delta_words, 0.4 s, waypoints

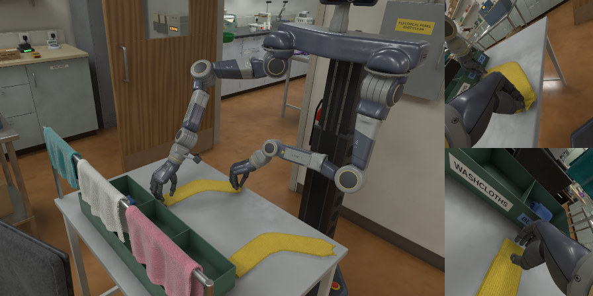R -189 764 1047, 1 100 0, -73 1 -68, 28, tips 14 25 124, 21 68 126, 4 68 126, -13 69 122, -28 71 109. L 94 771 1152, -7 100 2, 97 7 -22, 0, tips 13 -37 126, 17 -50 125, 4 -49 127, -13 -47 122, -28 -49 109. Base. Camera 794, 2 46 89, 100 -4 0

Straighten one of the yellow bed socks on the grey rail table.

R down 13 near 1 tipaway 0 close 1t500500500i500500500m500500500r500500500l500500500 L right 0t504472489i502514495m501509496r500499500l500500500 B500500500
